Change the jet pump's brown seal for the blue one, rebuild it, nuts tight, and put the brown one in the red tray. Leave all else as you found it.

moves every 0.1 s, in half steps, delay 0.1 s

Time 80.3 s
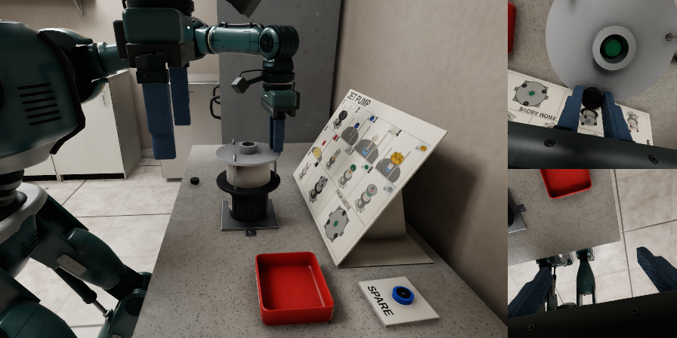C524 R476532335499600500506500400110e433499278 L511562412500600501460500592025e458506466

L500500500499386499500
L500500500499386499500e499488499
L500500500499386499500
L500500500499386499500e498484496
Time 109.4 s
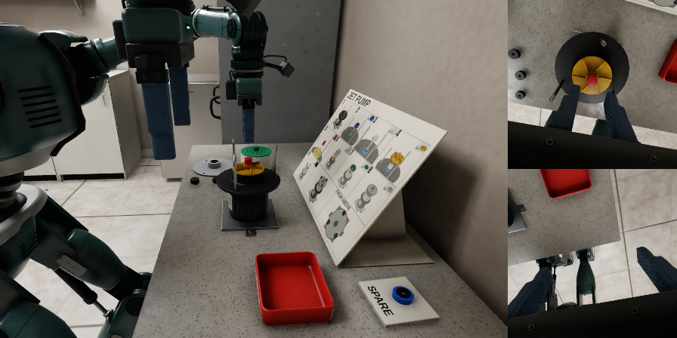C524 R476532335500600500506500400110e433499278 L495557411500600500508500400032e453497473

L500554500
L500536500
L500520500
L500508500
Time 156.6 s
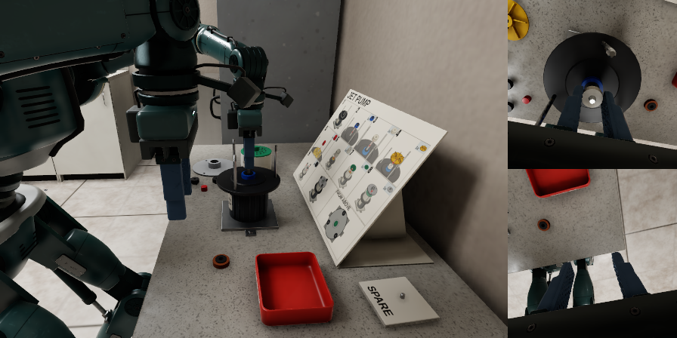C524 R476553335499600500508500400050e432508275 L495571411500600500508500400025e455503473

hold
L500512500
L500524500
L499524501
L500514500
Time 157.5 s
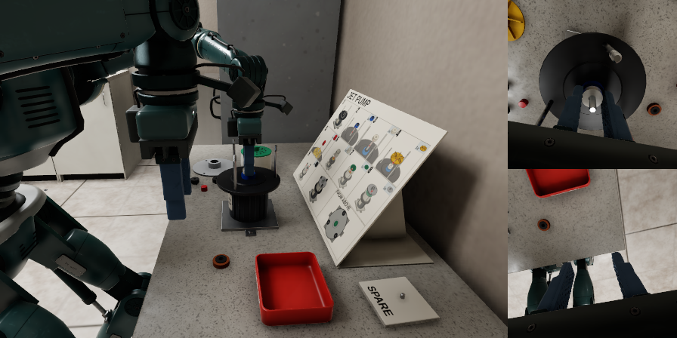C524 R476553335499600500508500400050e432508275 L495575411500600500508500400025e455505473

hold
hold
hold
hold
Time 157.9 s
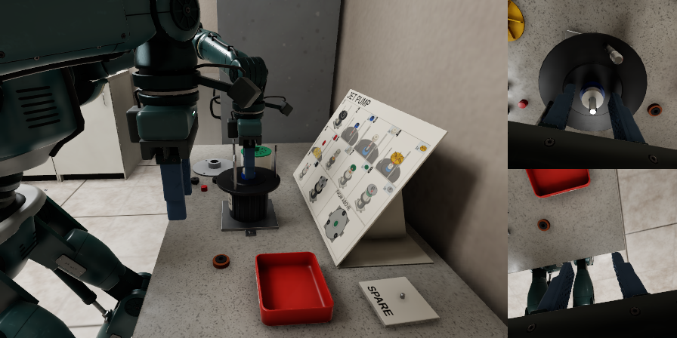C524 R476553335499600500508500400050e432508275 L495576411500600500508500400044e455506473

hold
L500488500
L500468500
L500448500
L500434500e490464499
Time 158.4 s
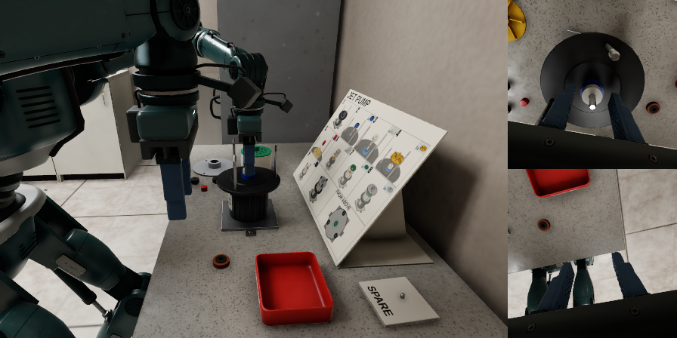C524 R476553335499600500508500400050e432508275 L495571411500600500508500400044e455503474

L504428514e486462506
L509428538500502500500e481468524
L515446567500508500516e480484544
L521474591500514500500e479498556
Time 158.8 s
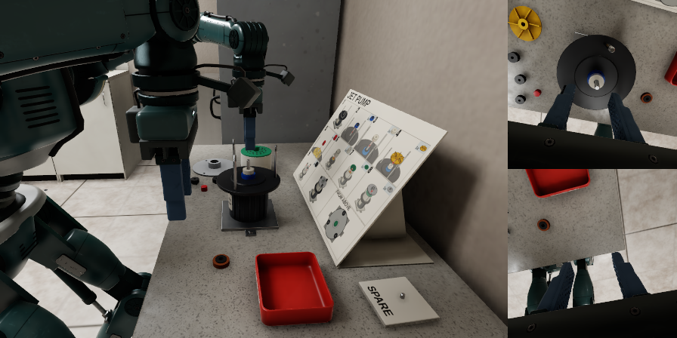C524 R476554334499600500508500400050e432508275 L496558415500600500507500400044e452497476

L523498604501516501500e477510562
L523508606501516501500e476516559
L523522601500516500500e479520554
L521542594500516500500e481526548
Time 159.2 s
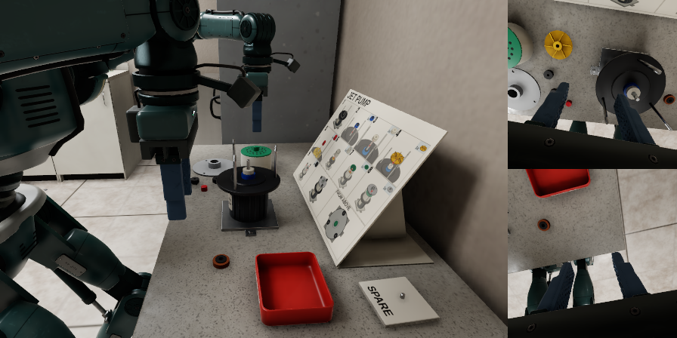C524 R476553335499600500508500400050e432508275 L501555435500600500496500400060e447499488

L517566580500516500500e488534537
L513586560500516500500
L509596541503516500500
L506602527503516500500
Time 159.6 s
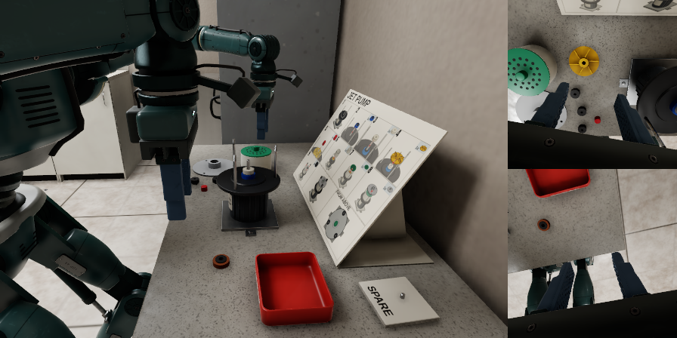C524 R476553335499600500508500400050e432508275 L505568452500600499484499401060e444506497

L504600514501514499500
L500592506e507538498
L499564501e507524495
L501528499e503510497
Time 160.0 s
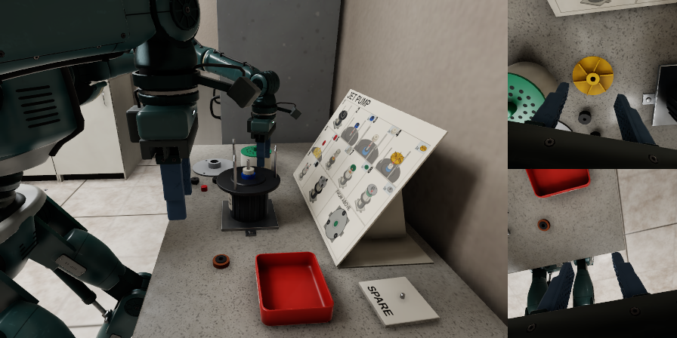C524 R476553335499600500508500400050e432508275 L505591456500600500475500403060e446517498

hold
hold
hold
hold
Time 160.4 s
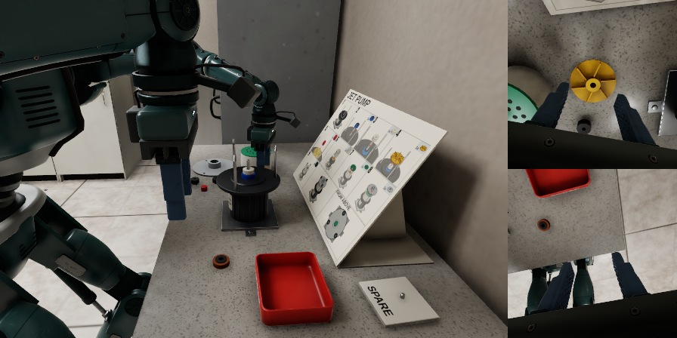C524 R476553335499600500508500400050e432508275 L505593456500600500475500403060e446517497

L500532500
L500560500
L499554499
L500526500500502500500
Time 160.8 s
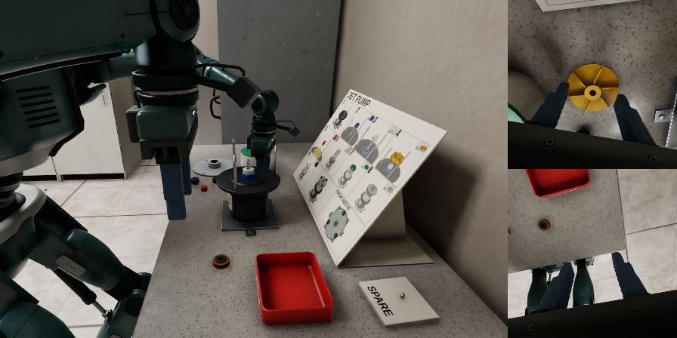C524 R476553335499600500508500400050e432508275 L505601456500600500475500403060e447521497

L500508500
hold
hold
L500500500500500500460
L500500500500500500460
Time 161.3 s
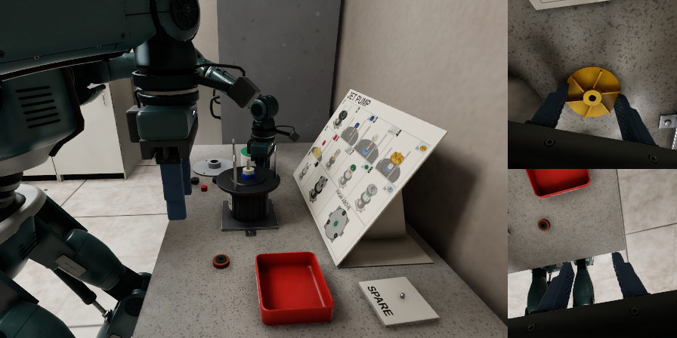C524 R476553335499600500508500400050e432508275 L505603456500600500474500403060e447522496

L500500500500500500460
L500500500500500500460
L500500500500500500460
L500500500500500500490
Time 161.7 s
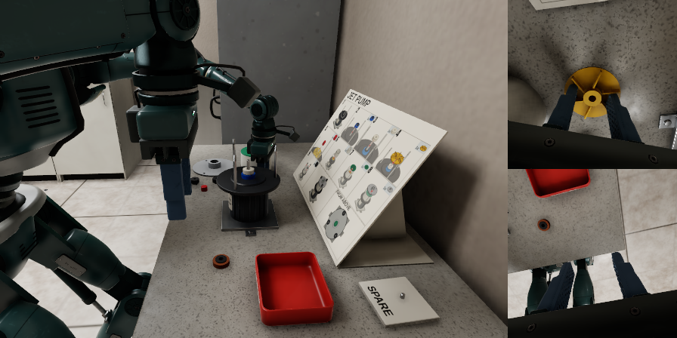C524 R476553335499600500508500400050e432508275 L505603456500600500474500403037e447522496

L500500500500500500490
L500500500500500500490
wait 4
L500466500
L501430499e495464506
L501406496e492450506
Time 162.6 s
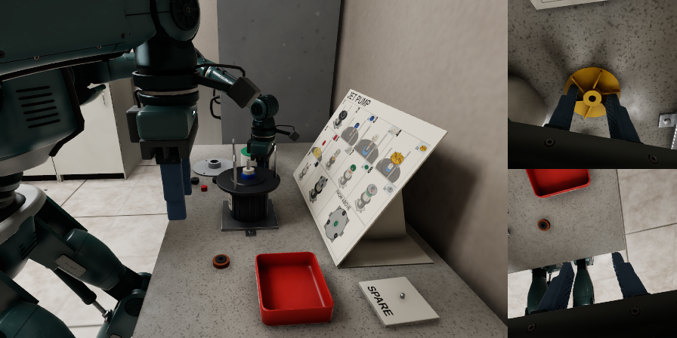C524 R476553335499600500508500400050e432508275 L506598456500600500474500403036e447519497

L497402492e492450503
L496398486e492452500
L496398480e494454495
L494402471e498456487
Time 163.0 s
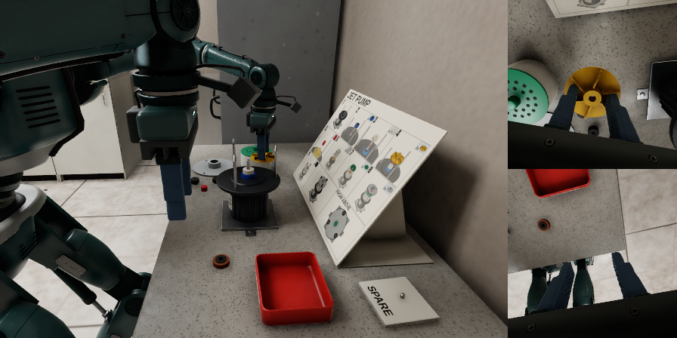C524 R476554335499600500508500400050e432508275 L505580454500600500474500403036e445511498

L491408459e500458482
L488418444e506462473
L485432430e511466464
L481456416499498501500e516476458
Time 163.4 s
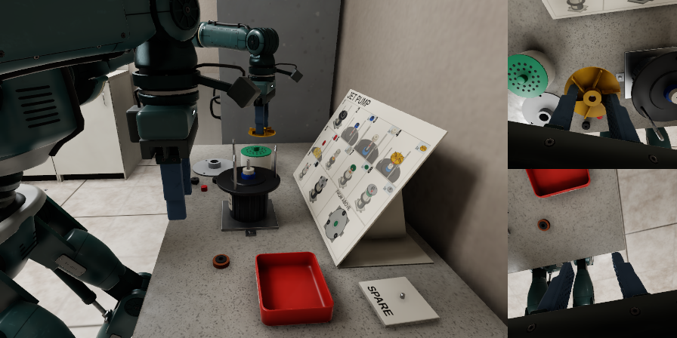C524 R476553335499600500508500400050e432508275 L503560446500600501474501403036e445502494

L478478405e520482451
L477492399e521488446
L479498401e521490441
L481500410e518492444
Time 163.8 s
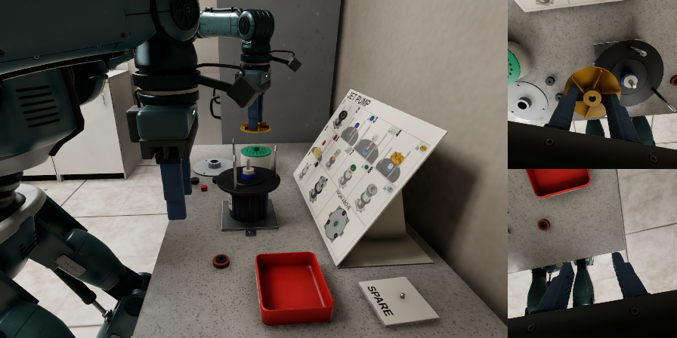C524 R476553335499600500508500400050e432508275 L499554427500600500475500403036e449497483

L485500427
L489502458
L496502486
hold
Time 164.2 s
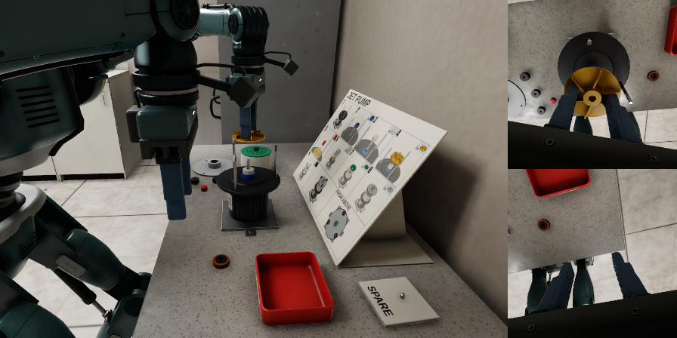C524 R476553334499600500508500400050e432508275 L495554411500600500475500403036e453496473

hold
L500528500
L500556500
L500560500
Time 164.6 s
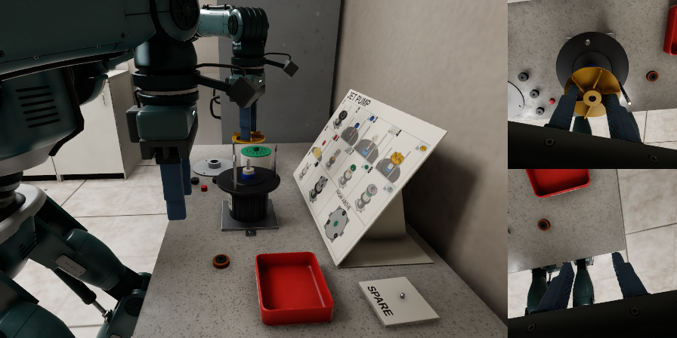C524 R476553335499600500508500400050e432508275 L495556411500600500475500403036e453497473

L500548500
L499534501
L499524501
L501526501e501504499
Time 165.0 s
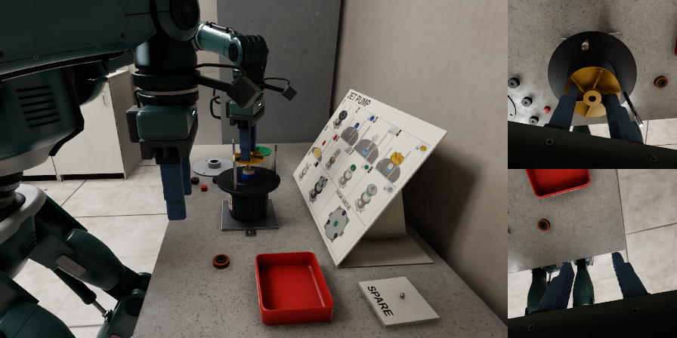C524 R476553335499600500508500400050e432508275 L495567411499600500475500403036e455503474

L501534501
L500532500500502500500
hold
hold
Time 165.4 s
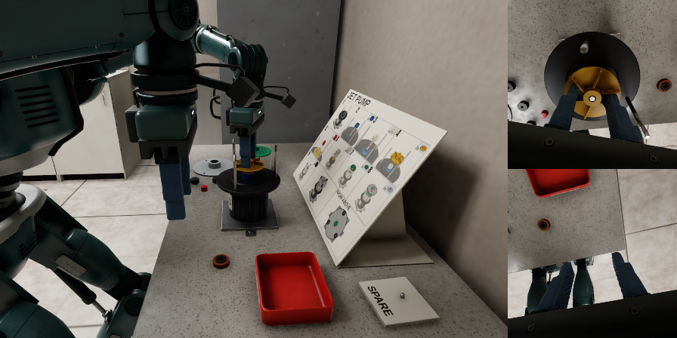C524 R476553335499600500508500400050e432508275 L495570411500600500475500403036e455504474

hold
L501522501501500501500
L501532501
L500528500
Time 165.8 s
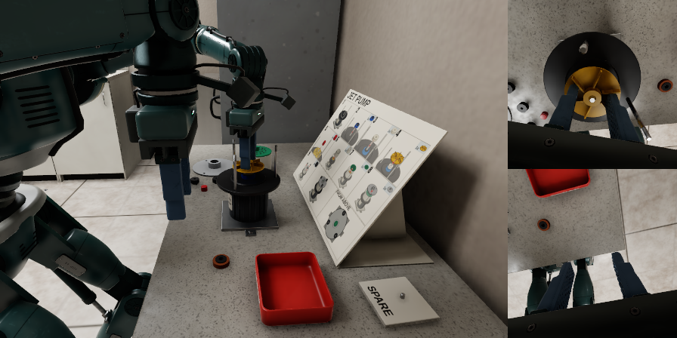C524 R476553335499600500508500400050e432508275 L495571411500600500474500403036e455504474

hold
R503502500 L499522501
hold
L499520501
L500512500
L500502500
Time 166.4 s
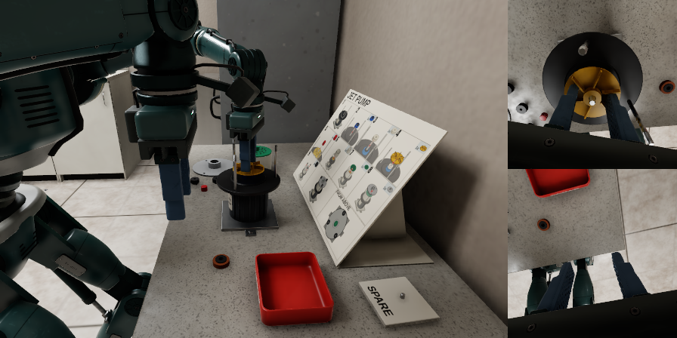C524 R476553334500600500508500400050e432508275 L495572411500600500475500403036e455505473

L500500500
L500500500500500500524
hold
hold
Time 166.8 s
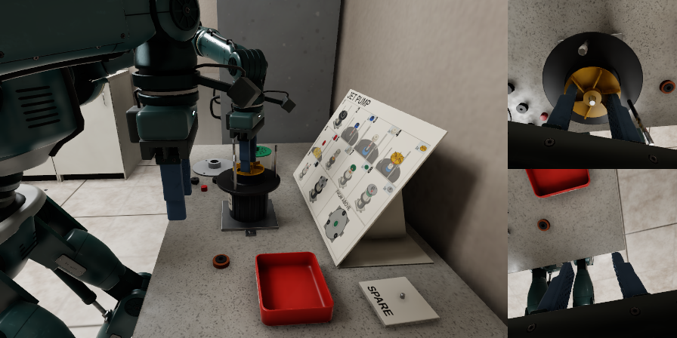C524 R476553334499600500508500400050e431508275 L495572411500600500475500403048e455505474

hold
hold
hold
L500494500
L500462500
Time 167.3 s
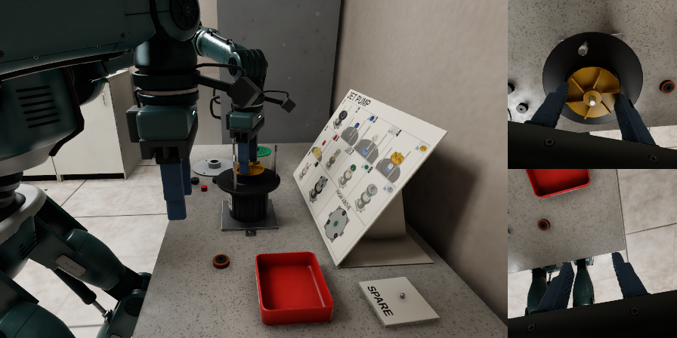C524 R476553335499600500508500400050e432508275 L495572411500600500475500403060e455505474

L497428503
L480418520500498500500e479456524
L462430539500494500472e469456547
L444458560499490501500e461470570
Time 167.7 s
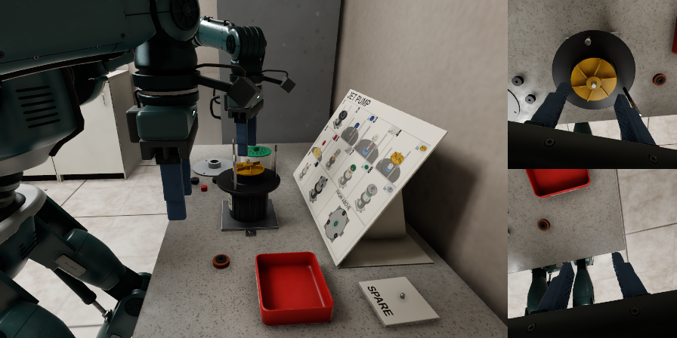C524 R476553334499600500508500400050e432508275 L494560413500600500475500403060e453499476

L430486572499486501500
L425504578501484501500
L425514575501482501500
L432534570500482500500
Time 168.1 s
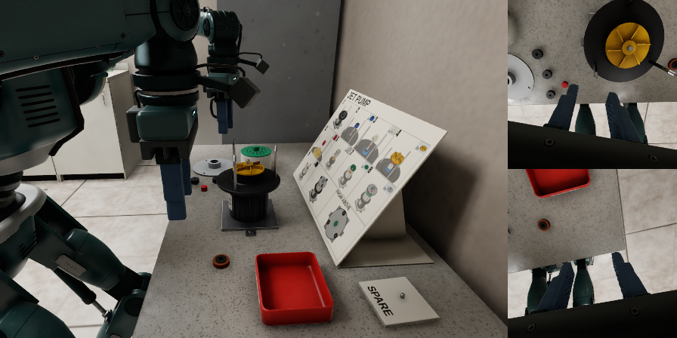C524 R476553335499600500508500400050e432508275 L478555429501600500486500401032e440495497

L438558563499484501500
L452580551500484503500e467530549
L465594536501484501500
L477602523501484501500
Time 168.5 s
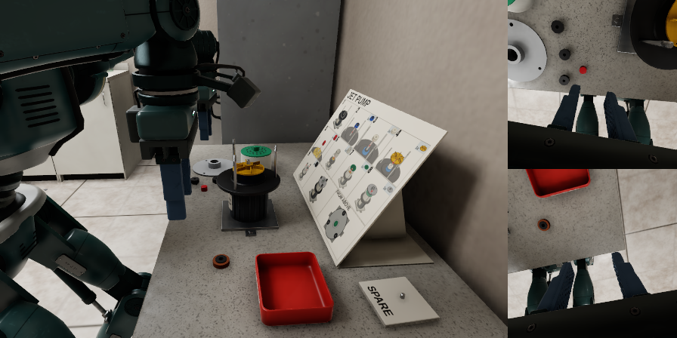C524 R476553335499600500508500400050e432508275 L467566440500600500497500400032e433500507

L487604515501484501500
L495596509500490500500
L497580503500496500500e515528492
L500546500e510514495
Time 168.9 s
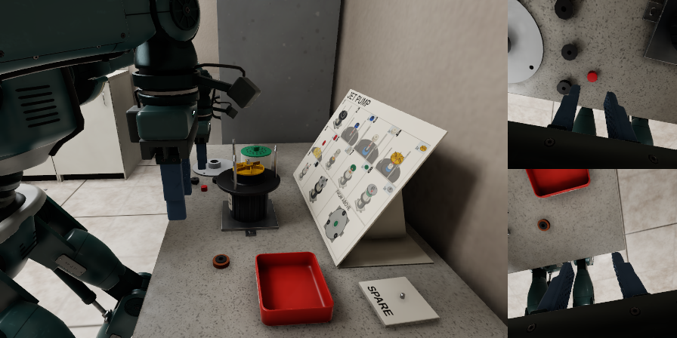C524 R476553335499600500508500400050e432508275 L463590444500600500507500400032e435511509

L501514499
L500500500
hold
L500504500
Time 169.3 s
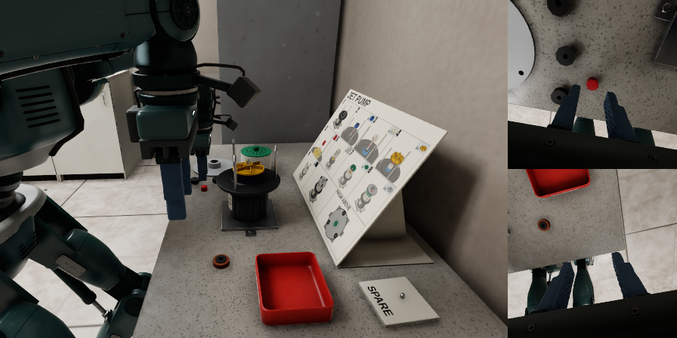C524 R476553335499600500508500400050e432508275 L463593444500600500508500400032e436511508

L501530501
L501556501
L500548500
L500524500
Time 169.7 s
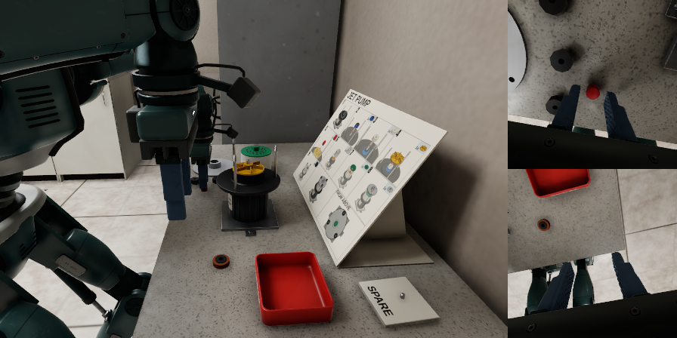C524 R476553335499600500508500400050e432508275 L464602444499600500508500400032e438516507

L500508500
hold
hold
L500500500501500499468
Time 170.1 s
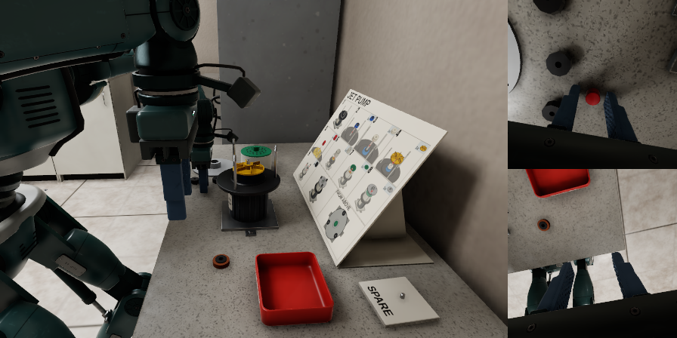C524 R476553335499600500508500400050e432508275 L464603444500600500508500400032e438516507

hold
L500500500500500500500
hold
hold
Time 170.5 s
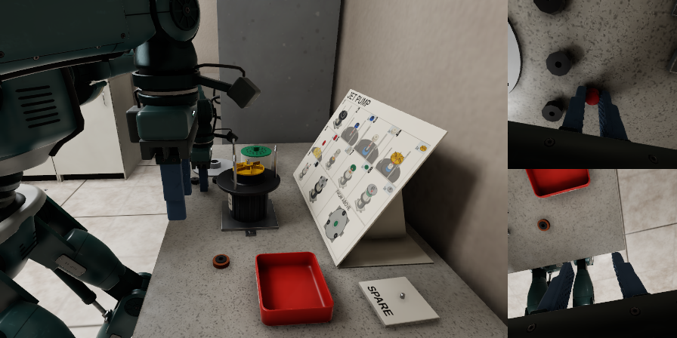C524 R476553335499600500508500400050e432508275 L464603444500600500508500400017e438516507

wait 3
L500466500
L500430497e485462511
L501408496e483452507
L505402494e485450502
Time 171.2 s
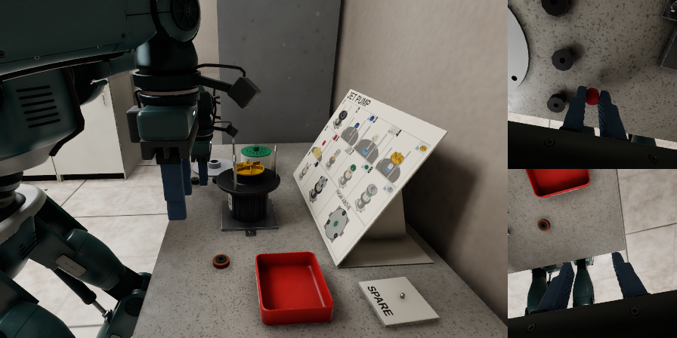C524 R476553335499600500508500400050e432508275 L464596444500600500508500400017e436513508

L509398490
L513398485
L519402479
L527408470499500501500
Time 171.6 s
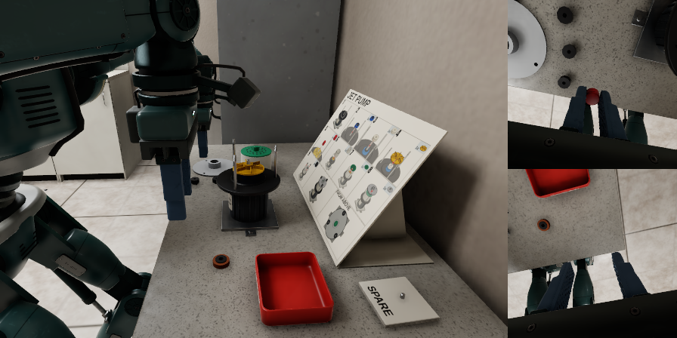C524 R476553335499600500508500400050e432508275 L465574442500600500508500400017e434503508

L539418460e520460459
L551432449e532462443
L562456437e543474431
L568480430
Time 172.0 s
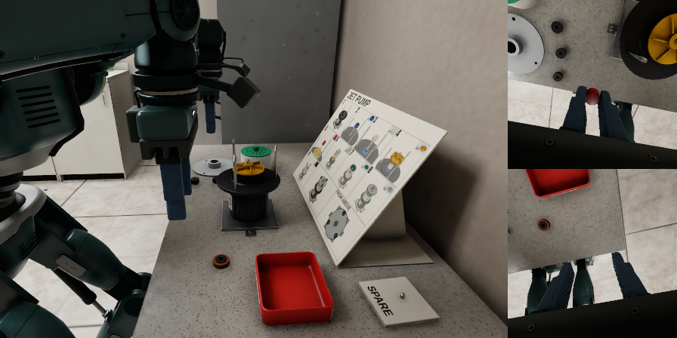C524 R476553335499600500508500400050e432508275 L475555432499600500508500400017e440493496

L571494427
L571498430500500497500
L563502436
L554502446
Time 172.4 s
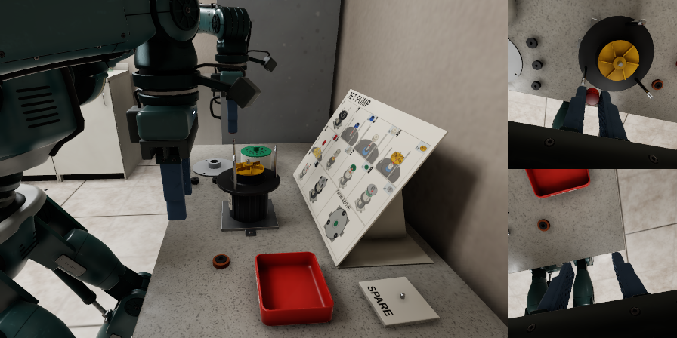C524 R476553335499600500508500400050e432508275 L488553418499600500508500400017e449494482

L532502470
hold
hold
L500500500
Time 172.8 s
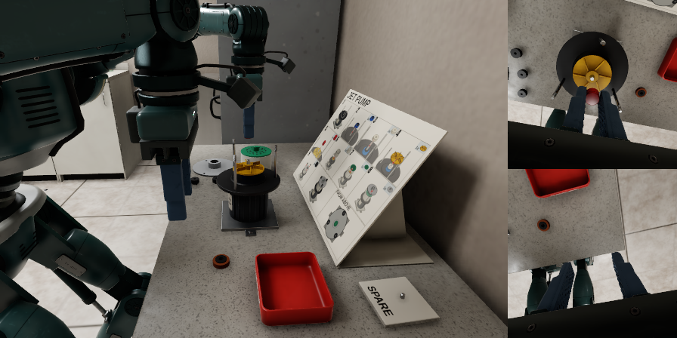C524 R476553334499600500508500400050e432508275 L495554411500600500508500400017e452496473

hold
L500506500
L500530500e503506500
L500554500
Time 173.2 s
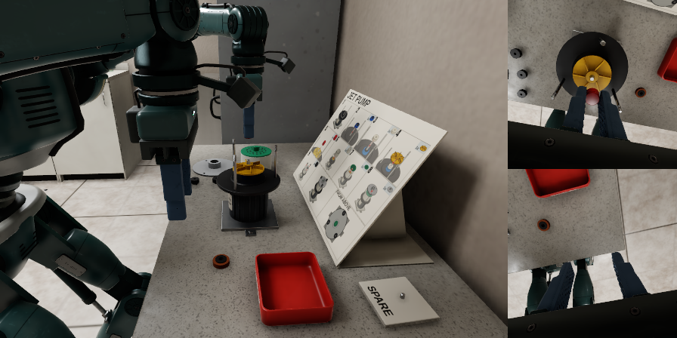C524 R476553334499600500508500400050e432508275 L495554411500600500508500400017e453496473

L500560500
L500550500
L500534500
L500522500
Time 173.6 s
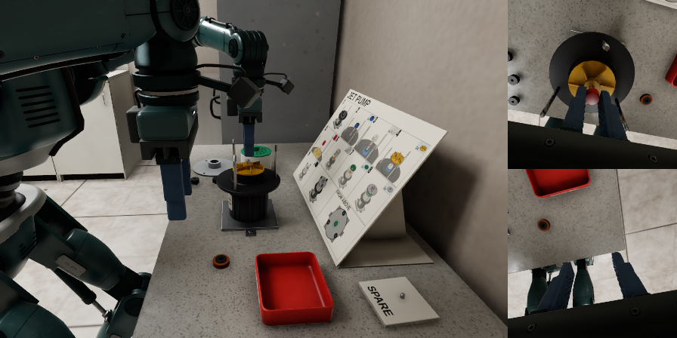C524 R476553335499600500508500400050e432508275 L495565411500600500508500400017e454500473

L501514501
L500512500
hold
hold
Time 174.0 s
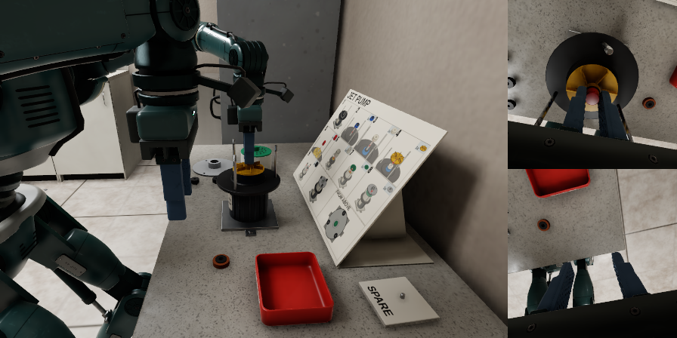C524 R476553335499600500508500400050e432508275 L495569411500600500508500400017e455502473

hold
L500510500
L500518500
L500528500
L500538500
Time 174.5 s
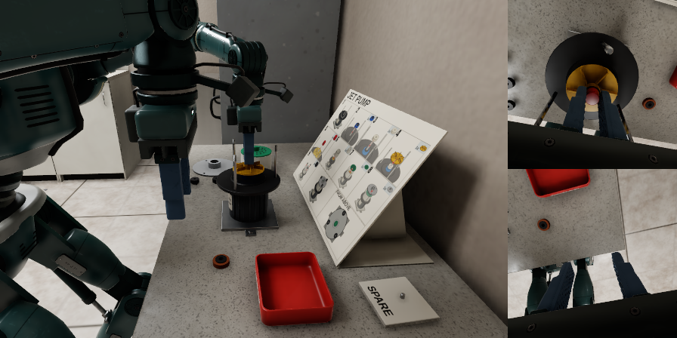C524 R476553335500600500508500400050e432508275 L495569411501600500508500400017e455502473

L500540500
hold
hold
L500522500
L500514500e500498497
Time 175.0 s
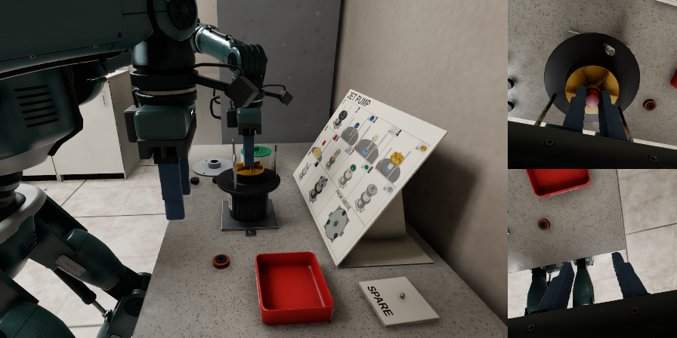C524 R476553335500600500508500400050e432508275 L495570411501600500508500400017e455503473

L500504500
L500496500
hold
hold
